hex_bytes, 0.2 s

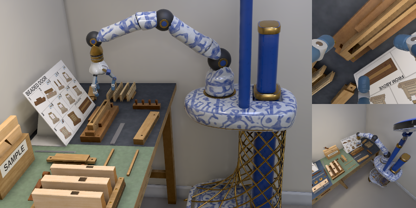R -318 739 1753, 0 100 3, -99 1 -12, 78, tips 0 -51 147, 44 25 147, -35 20 146. Base. Camera 908, -3 43 90, 100 8 0

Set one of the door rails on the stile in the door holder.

5EC6F88777577B3BDA72A800800800800800800800800800800800800
